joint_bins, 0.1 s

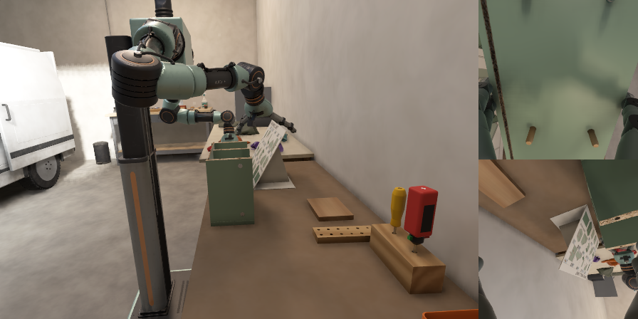R joints -17 68 135 79 -56 -116, 390 -214 305, 30 57 -77, -89 46 0, 126, tips 0 -96 131, 12 95 133, -12 95 133. L joints -27 27 117 46 -84 9, 278 243 82, -1 -37 -93, -100 2 0, 126, tips 0 83 141, 12 -81 142, -12 -81 142. Torso joints 818. Base. Camera 234 -1157 458, 6 97 -25, 100 -7 -4

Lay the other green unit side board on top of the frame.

128 128 128 128 128 128 255 128 128 128 128 128 128 128 128 128 125 146 126 154 140 127 255 128 128 128 128 128 128 128 128 128 128 128 128 128
